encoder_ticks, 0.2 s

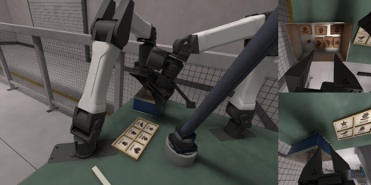R joints 75 7 106 52 109 35, 175 11 86, 37 16 -91, -59 80 -10, 26. L joints 40 22 79 77 87 85, 313 19 117, -1 -5 -100, -71 71 -3, 63. Camera -254 232 358, 87 -24 -43, -22 -97 10
2901,2123,3250,2642,3283,2446,26,2505,2304,2947,2927,3042,3018,63

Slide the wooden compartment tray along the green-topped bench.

2889,2194,3237,2566,3242,2377,26,2550,2343,2900,2943,3040,3120,63
